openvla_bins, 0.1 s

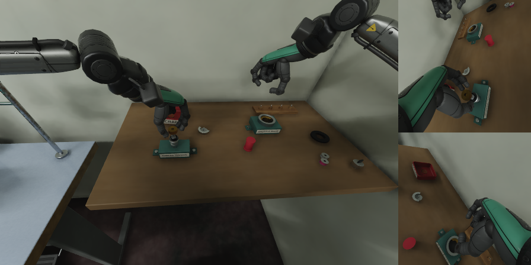R 194 -126 457, -4 73 68, -53 -59 61, 21, tips 17 22 107, 17 72 107, 7 44 74, -10 40 66, -21 39 60. L -69 -10 408, -4 73 68, -71 46 -53, 31, tips 15 -24 124, 24 -70 125, 7 -70 125, -10 -41 63, -22 -40 58. Base. Camera 1229, 3 -73 -68

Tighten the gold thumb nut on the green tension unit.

128 128 128 128 128 128 56 128 128 128 128 128 128 128 128 128 128 128 128 128 128 128 129 127 128 130 103 104 82 128 128 128 128 128 128 128 128 128 128 128 129 128 128 128 128 128 128
